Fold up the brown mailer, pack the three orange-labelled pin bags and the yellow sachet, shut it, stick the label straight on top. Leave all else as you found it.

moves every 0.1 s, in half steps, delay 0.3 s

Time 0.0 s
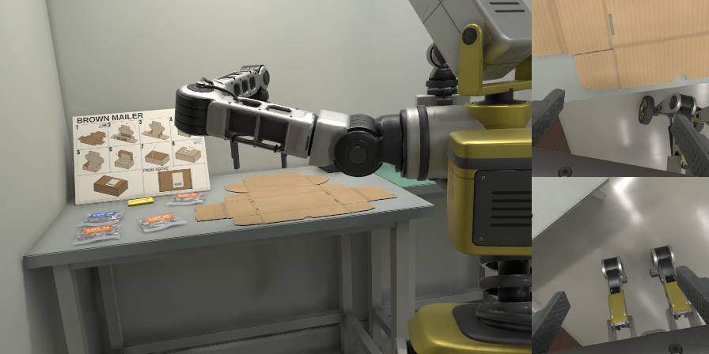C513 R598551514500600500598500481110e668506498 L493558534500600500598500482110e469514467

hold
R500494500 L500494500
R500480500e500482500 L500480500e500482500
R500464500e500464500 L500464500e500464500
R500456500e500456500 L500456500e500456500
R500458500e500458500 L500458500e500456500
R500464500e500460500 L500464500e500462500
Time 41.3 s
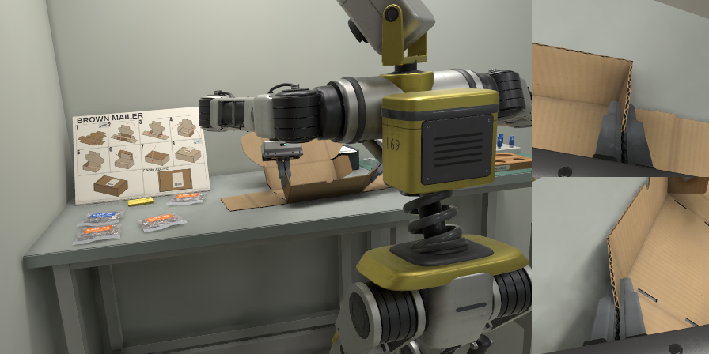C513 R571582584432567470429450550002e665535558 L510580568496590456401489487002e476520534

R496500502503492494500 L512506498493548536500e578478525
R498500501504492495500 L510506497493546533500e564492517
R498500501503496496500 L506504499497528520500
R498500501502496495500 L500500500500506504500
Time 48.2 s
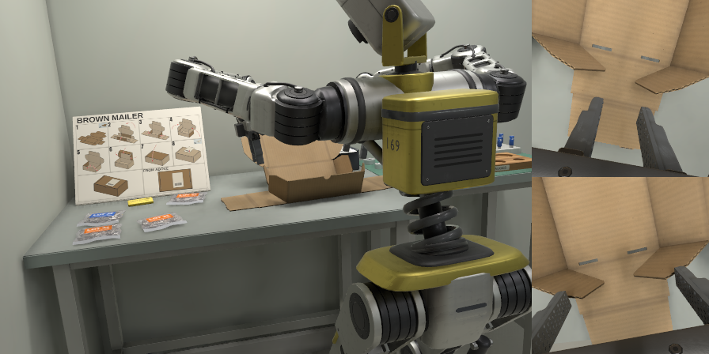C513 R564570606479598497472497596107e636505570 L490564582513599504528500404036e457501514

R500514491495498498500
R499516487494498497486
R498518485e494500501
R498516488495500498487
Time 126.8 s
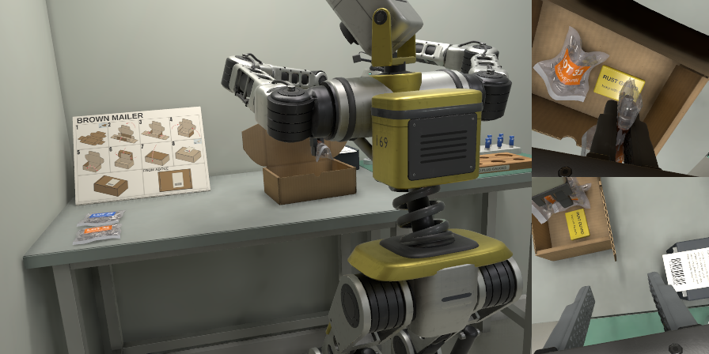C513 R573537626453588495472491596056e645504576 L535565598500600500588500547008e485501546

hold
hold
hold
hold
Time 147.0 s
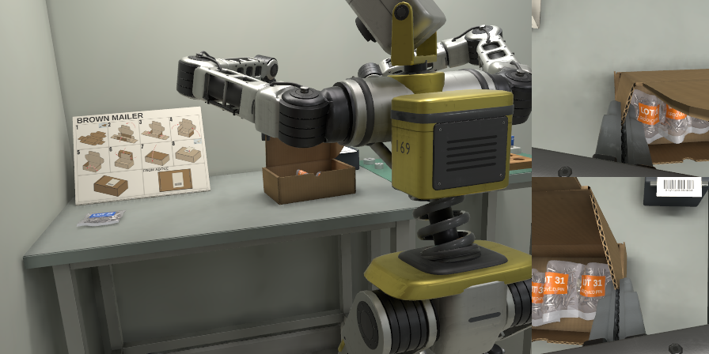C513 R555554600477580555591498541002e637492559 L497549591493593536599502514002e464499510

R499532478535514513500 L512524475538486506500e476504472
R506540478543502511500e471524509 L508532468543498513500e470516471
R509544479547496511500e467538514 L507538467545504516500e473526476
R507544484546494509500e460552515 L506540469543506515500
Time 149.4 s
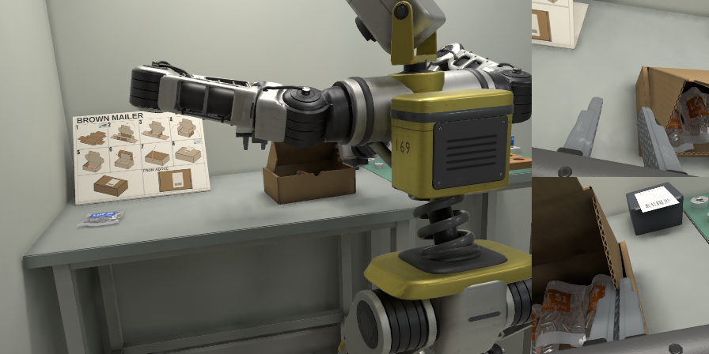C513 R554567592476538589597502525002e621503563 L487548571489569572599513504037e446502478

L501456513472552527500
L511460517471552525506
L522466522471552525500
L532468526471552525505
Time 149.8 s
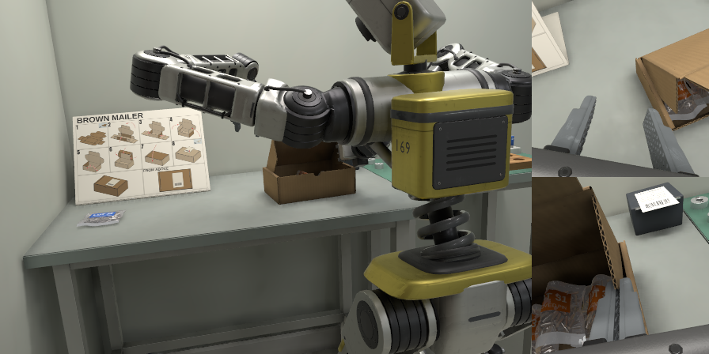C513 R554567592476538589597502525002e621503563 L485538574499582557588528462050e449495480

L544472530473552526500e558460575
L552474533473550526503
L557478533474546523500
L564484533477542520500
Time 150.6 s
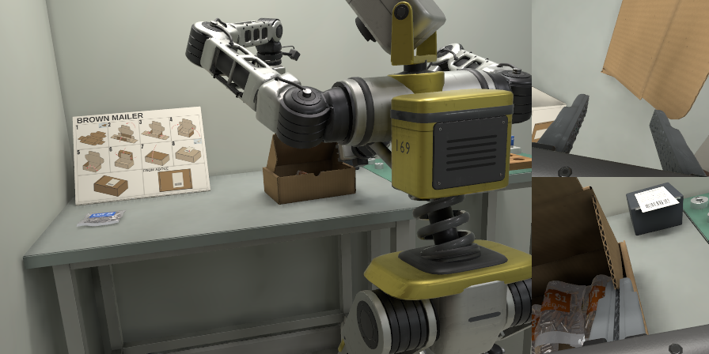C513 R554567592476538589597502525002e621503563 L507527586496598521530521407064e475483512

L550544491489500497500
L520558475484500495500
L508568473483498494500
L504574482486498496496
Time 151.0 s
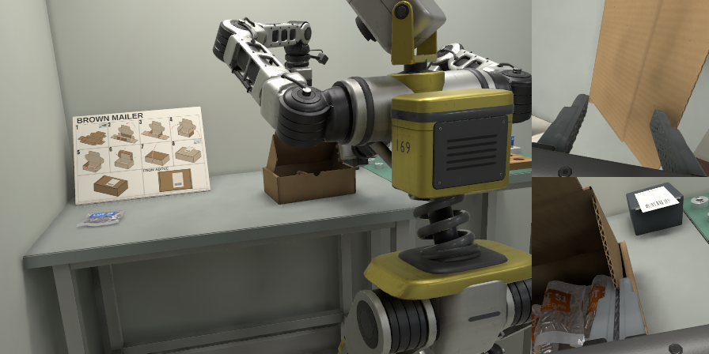C513 R554567592476538589597502525002e621503563 L523533588496599515527516405064e485483519

L501570497497500499500e493524508
L498558508508500502490
L495540512520500507500
L495524512530500509493
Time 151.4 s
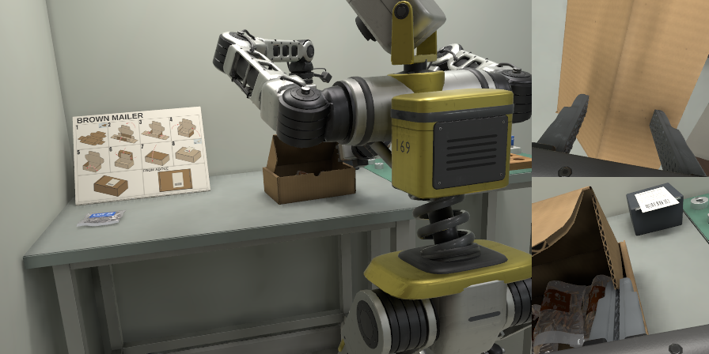C513 R554567592476537590597502525002e621503563 L524546584499600505527506404060e484489521

L494514510537500509500
L495512507534500508500
L497510506521500505500
hold
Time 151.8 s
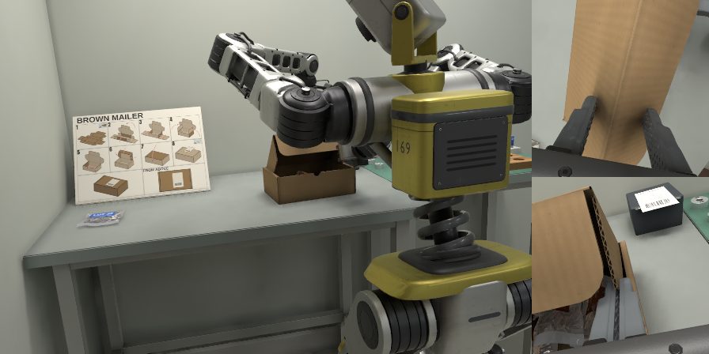C513 R554567592476538590597502525002e621503563 L524552586493596525526526407047e480488519

hold
hold
R500500500500500500521
R503498496
R511490471
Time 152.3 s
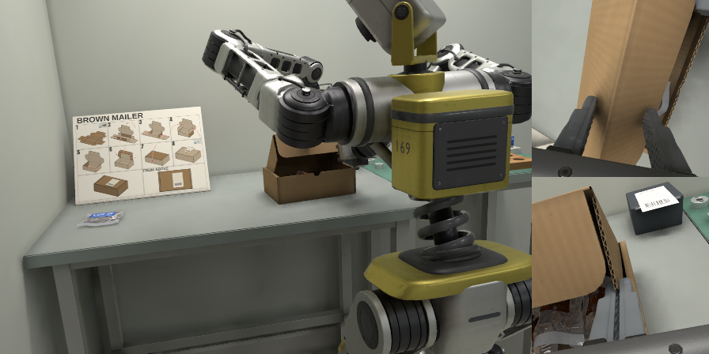C513 R554567592476538589597502525002e621503563 L524552586491594534526535410047e479487517

R527486449e505486497
R555486467e539484497
R578488500502498499500e591502495 L497506499504500503500
R573490524505490493500e618518490 L499518494517498506500
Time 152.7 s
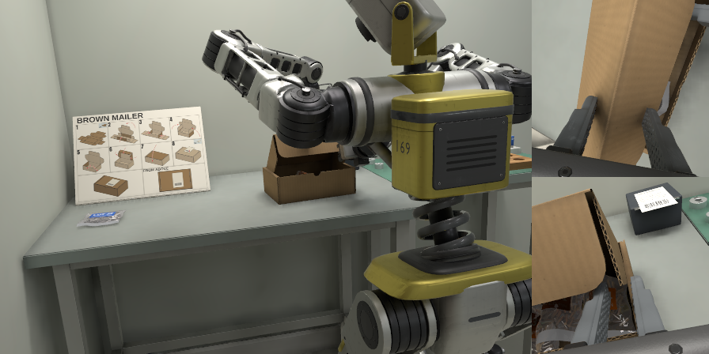C513 R556565587476538589597502525023e622502563 L524552586491594534526535410047e479487517

R551492534508478486503e618520478 L499530487530498509500e495486487
R522492540512464480500e607520470 L501538481535500510500
R503492546515456473500e596524467 L502540483535500510500
R498494549519452471500e587528463 L502542483533500509500
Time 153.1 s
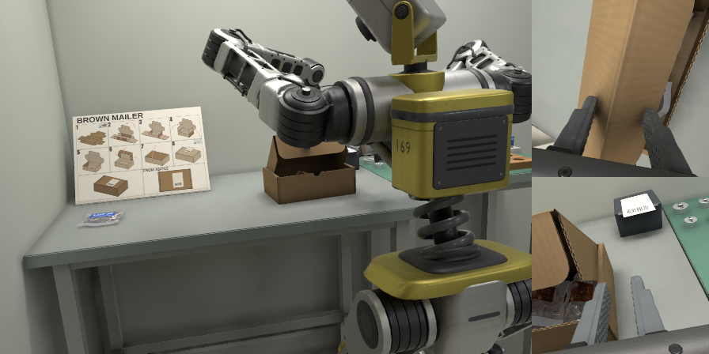C513 R570563588472537589595498531024e645503560 L524554585488590542525543413048e478486516

R495494549519452471500e574528464 L503540485527500508505
R497496548517452472500e561524466 L503532485503500501500
R497494548517450472500e542514472 L502522487477500492500
R497494545517450472500 L502516487462500489500
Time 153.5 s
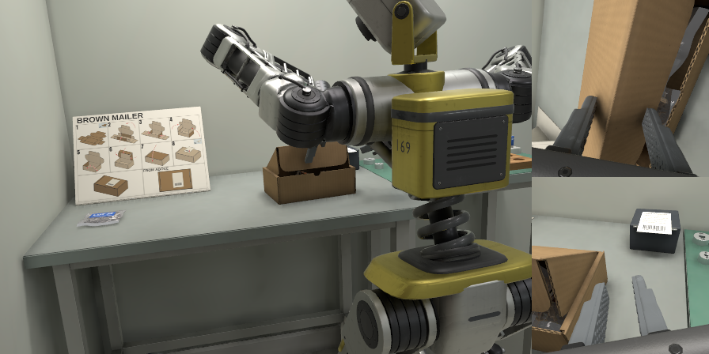C513 R571561598451534580578475558026e664509553 L525563581482576563521566427048e480486517

R497494545517452472500 L502516487455500488497
R497496545517452472500 L501514490454500487500
R499498544517452472500 L501516490454500487500
R499500544519458471500 L502518492457500487500
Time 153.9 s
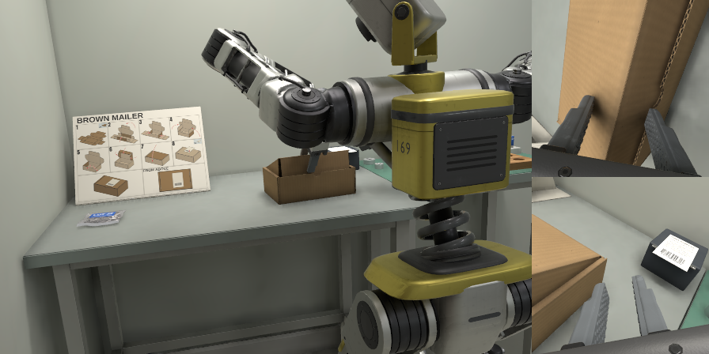C513 R571560608431537563544453576026e669508549 L526567578486586549524551417053e479488517

R499504544519466473500 L502522495459500488500
R497510545523478476500 L501526497465500490500
R496516546528490476500 L500528500470502491500e514532522
R491522546532502480500 L500520500481502495500
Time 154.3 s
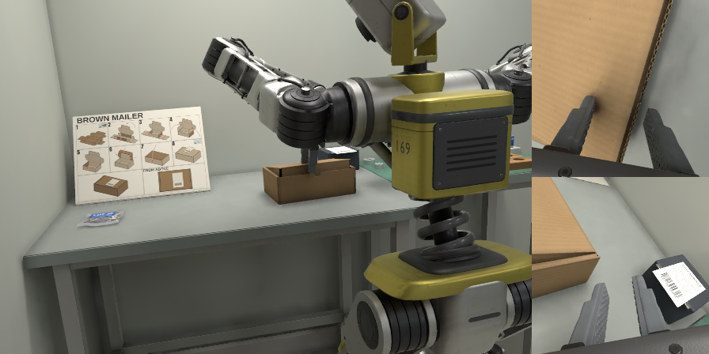C513 R571559618422545544506436577026e663505553 L526570577495598518527519406050e479494521

R490526549536514482500 L499506503495500498490
R490532549540524485500 L490482519497500499500
R489530550546532488500 L475454534497500499485
R489532547547534490500e448546526 L450442534
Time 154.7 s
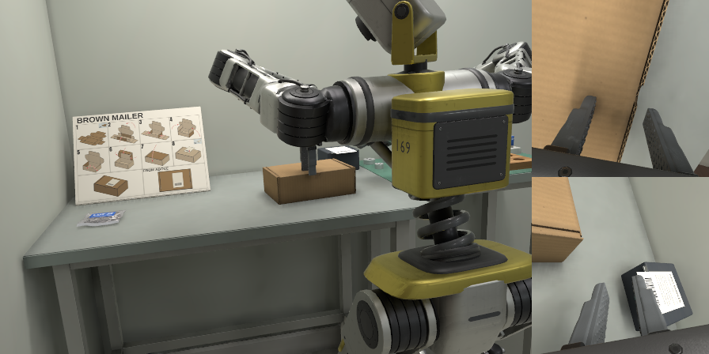C513 R569563628428548551490421561026e655506557 L526573577500600501527501404050e481498524

R491528542543534490500e457568521 L427456525500500500490
R497520524526522493500e473550513 L411472517
Re495522503 L406476516500500500490
R502498499503502501500 L405476514
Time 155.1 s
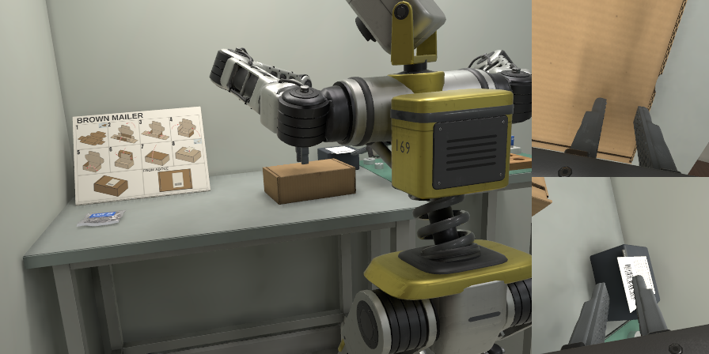C513 R567570639447532578493406533026e645515562 L518564583500600500528500404020e479497522

L405478514501500502490e478500485
L403480515e484500488
L411478513e489502492
L445486508
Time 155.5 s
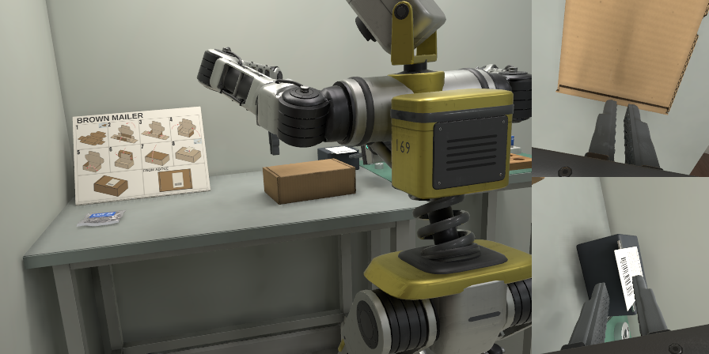C513 R567571641453527584493404526026e644518562 L498558586501600500527500404000e473497518

hold
hold
hold
hold
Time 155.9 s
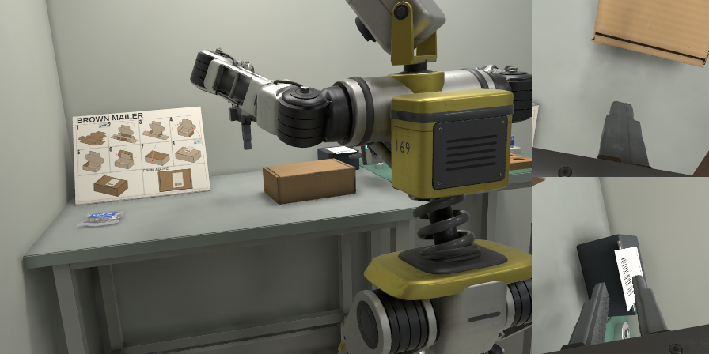C513 R567571641453527584493404526026e644518562 L482555588500600500527500404000e471498517

hold
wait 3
R495504519508500502496
R492508534518500504500
R493510536516500505500 L501502502
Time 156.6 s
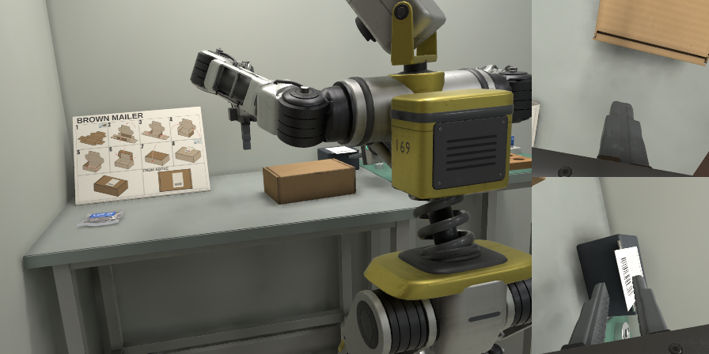C513 R567571641453527584493404526026e644518562 L482555588500600500527500404000e471498517

R492504532509500504500
R491502530e473514506
R492502527503500501478e473510506
R498500517 L500500500
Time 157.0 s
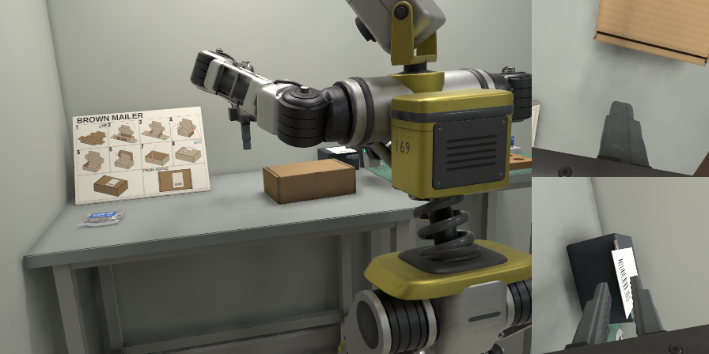C513 R565573647452517586496402517022e640526563 L483555588500600500527500404000e471498517

hold
R501504506
R501502506
R501484502496500497500
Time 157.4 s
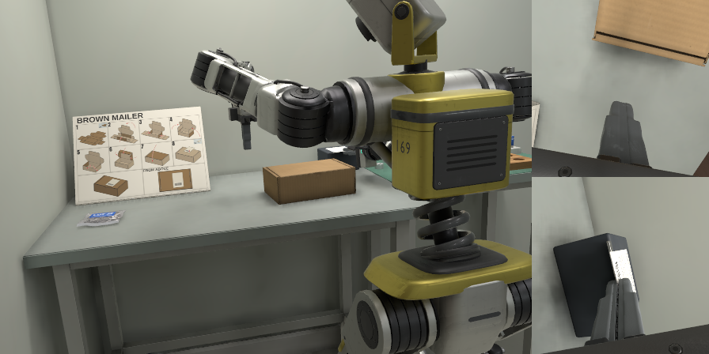C513 R564573651452515586496401515000e637527564 L483555588500600500527500404000e471498517

R504464495494500497500
R507442480495500498500
R506432462495500498500
R496438447
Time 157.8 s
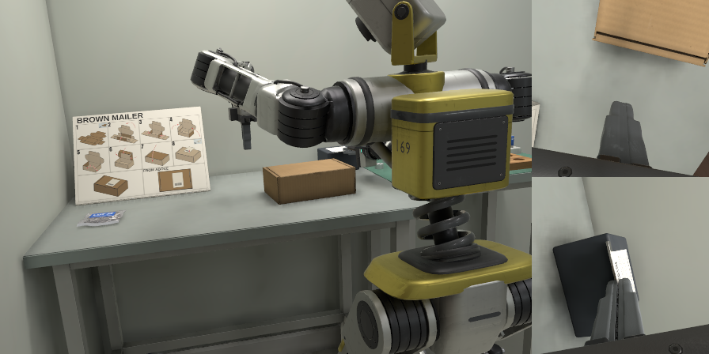C513 R564570651452516586496401516000e639523564 L483555588500600500528500404000e471498517

R480454431497500499500e520458491
R461476417
R444494407500498500500
R437502402
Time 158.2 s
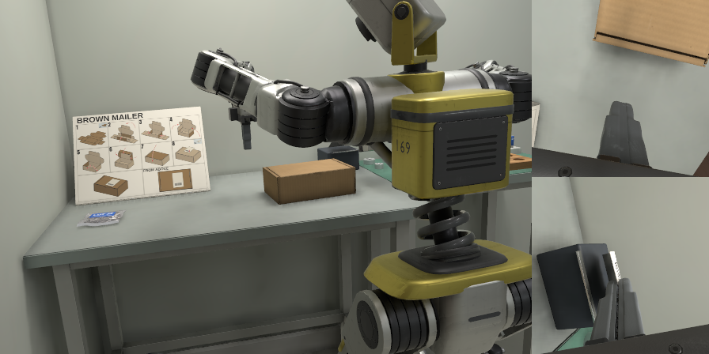C513 R564557642452520586495402520000e645512562 L483555588500600500527500404000e471498517

R437504402500498500500e464494509
R438504404e453496510
R438504404500498500500e446500509
R437504402e439506509
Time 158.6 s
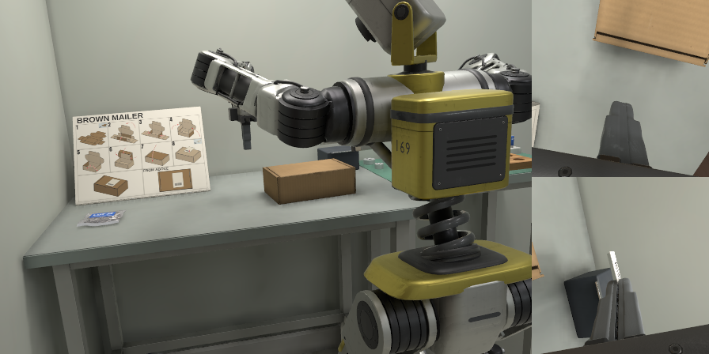C513 R552556621451520585495402520000e640510563 L483555588500600500527500404000e471498517

R438504404500498500500e430510506
R438504404e427512504
R443504410500498500500e427514499
R465502444e453508498
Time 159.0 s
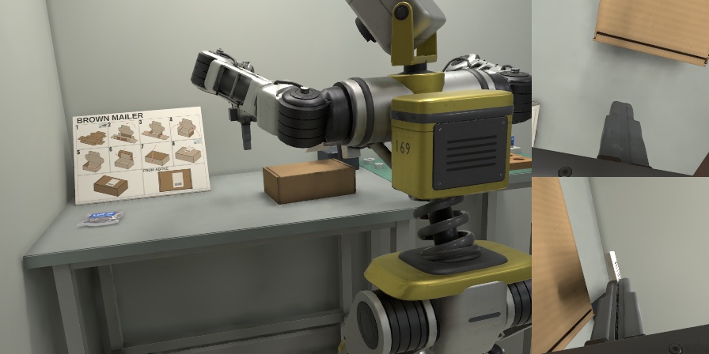C513 R538556600450520584494402520000e626511565 L483555588500600500527500404000e471498517

hold
R500500500
hold
R501500502 L503500501
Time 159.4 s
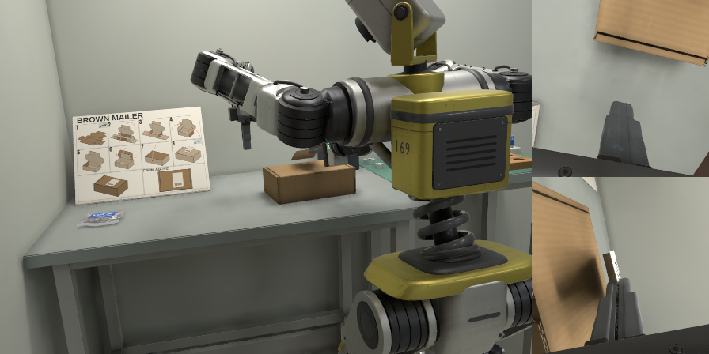C513 R529557585449520584494402520000e615513564 L483555588500600500527500404000e471498517

R511500503500498500500 L516504505
R523502504 L534508511
R523502504500498500500 L548510517
R518504504 L558512523
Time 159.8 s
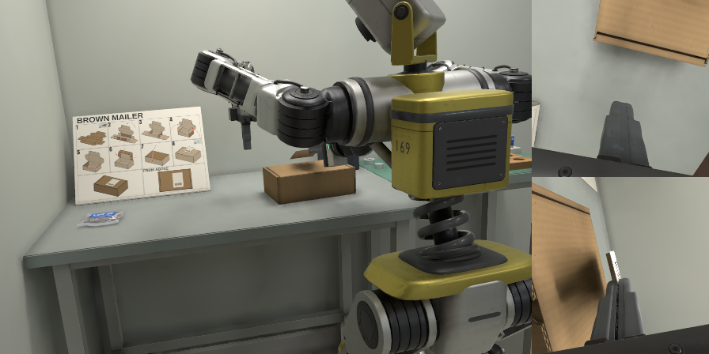C513 R529557585449520584494402520000e617513565 L483555588500600500528500404000e472498517

R510520501 L575516527e549506535
R505536502 L591520532e563508540
R502538499 L597522535e573516542
R502534495 L597522535e580522541
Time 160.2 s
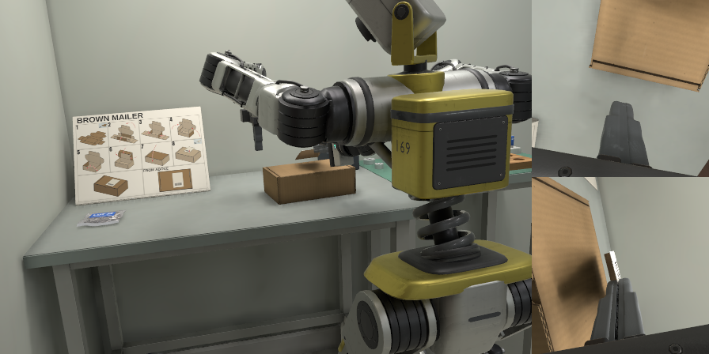C513 R534558586448520583494402520000e621514565 L495558592500600500528500404000e480499523

R502530492 L594524533e584526536
R502524492 L584526529
R500516496 L565532519
L544536510
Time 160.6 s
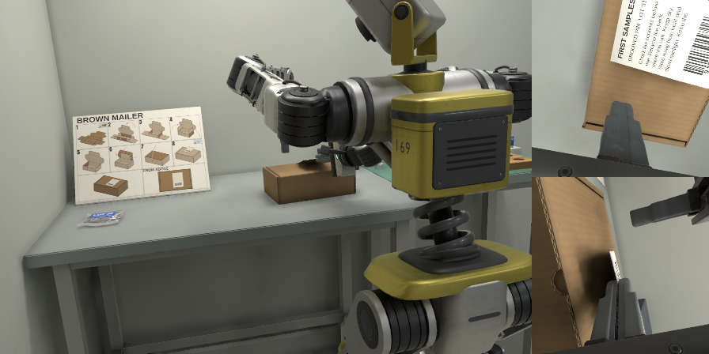C513 R534566585448520583494402520000e619519565 L516562600500600500528500404000e497504532

R500500500 L522538506
R500498500500498500512 L506534503
R500500500 L500520500
hold
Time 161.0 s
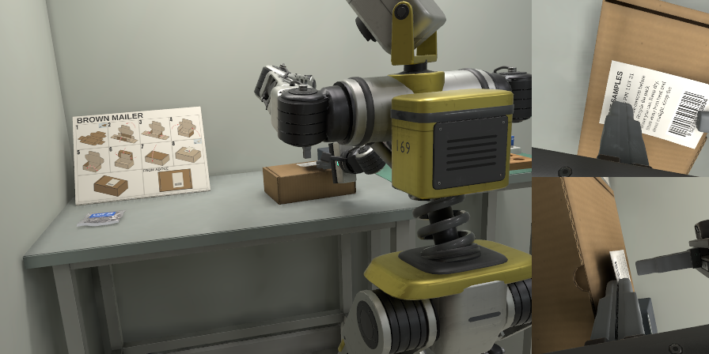C513 R534569584448520583494402520000e619520565 L529570604500600500527500404000e507510535

hold
R503500496
R507494476
R517488456498500501500e498494501
